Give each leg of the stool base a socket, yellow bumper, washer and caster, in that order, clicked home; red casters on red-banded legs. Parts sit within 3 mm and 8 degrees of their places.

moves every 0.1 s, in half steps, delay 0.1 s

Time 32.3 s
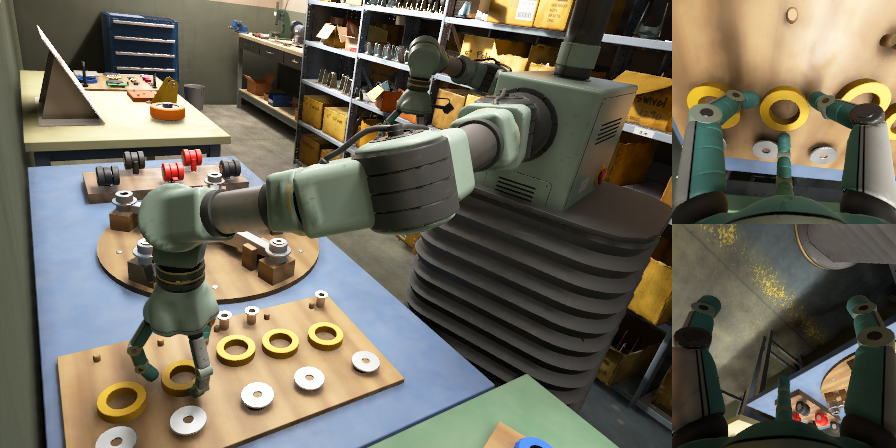C525 R560580566500600500433500426142t500418647i571541647m429541647e618535603 L460622377500600500531500595064t500540646i535480647m465480647e522536357

Lt500495500i495503500m504502500
Lt500500501i499501500m501500500
Lt500493498i490506497m510506497
L502496501t500485495i481511492m519511493
L503480503t500479492i475515488m525515489
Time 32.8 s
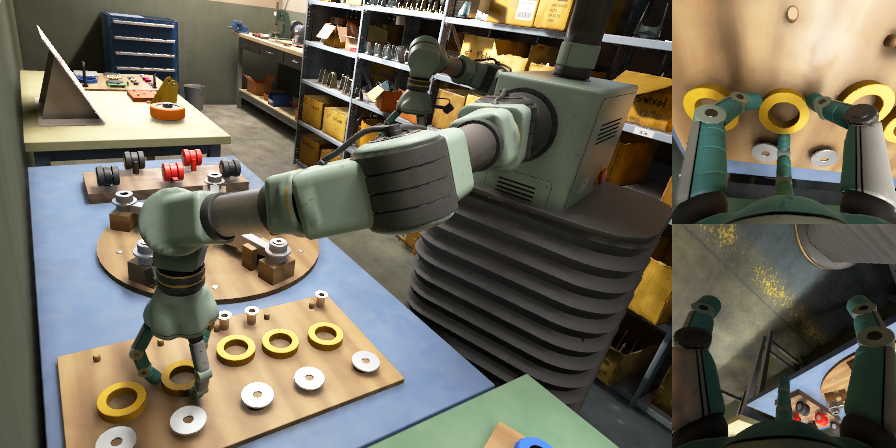C525 R560580567500600500433500426142t500418647i571541647m429541647e618535603 L460623377500600500531500595056t500536647i531482647m469482647e522536357

L507462512i476514489
L515444537
L525436565i477514490e510496493
L532434594e502500499
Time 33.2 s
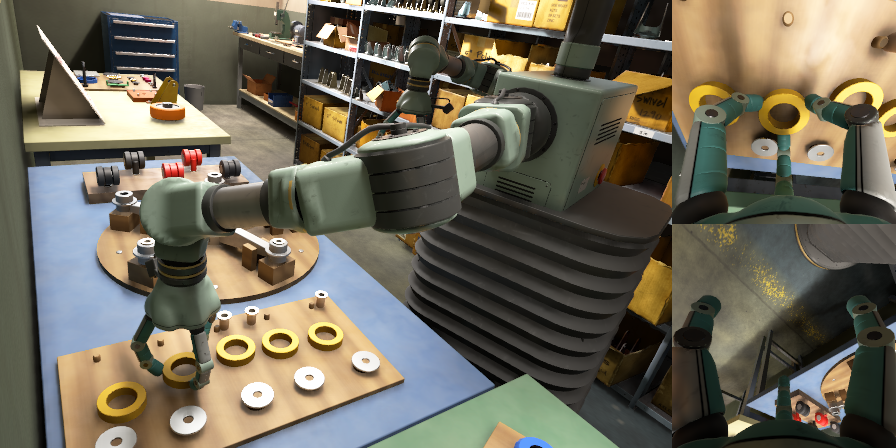C525 R560580566500600500433500426142t500418647i571541647m429541647e618535603 L461620378500600500531500595053t500534646i529482646m470482646e523535357

L538438610
L540444619
L542448624
L542452624
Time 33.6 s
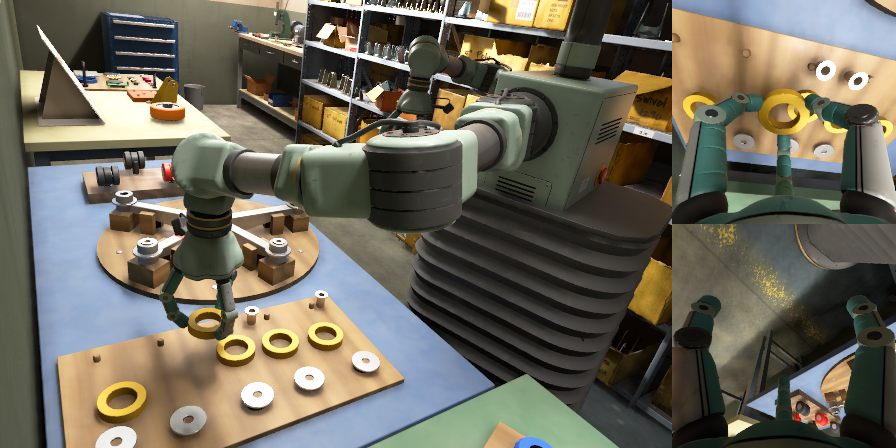C525 R560580567500600500433500426142t500418647i571541647m429541647e618534603 L466609395500600499531501595053t500534646i529482646m470482646e523534357

L544454626
L544458626
L545462629
L545466629
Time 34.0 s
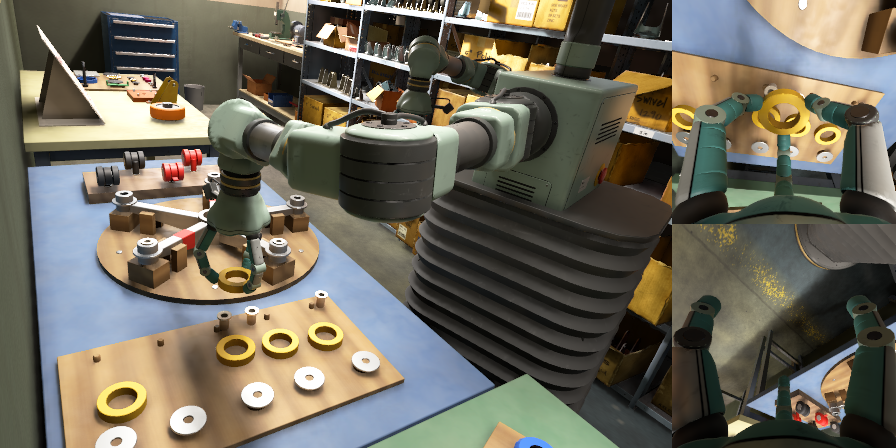C525 R560580567500600500433500426142t500418647i571541647m429541647e618534603 L473602415500600499531501595053t500534646i529482646m470482646e517534361

L545470629
L545474629
L542480626
L538494610
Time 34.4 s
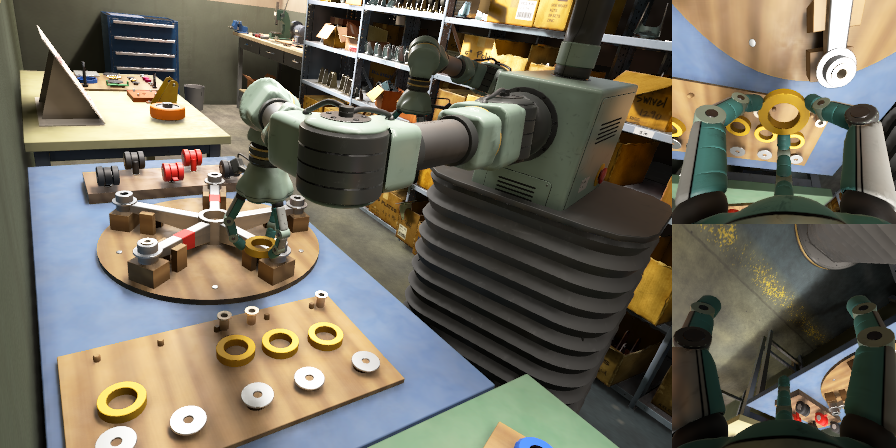C525 R560580567500600500433500426142t500418647i571541647m429541647e618534603 L479598436500600499531501595053t500534646i529482646m470482646e505536371

L530508587502500501500
L521518552
L512520524
L507514506
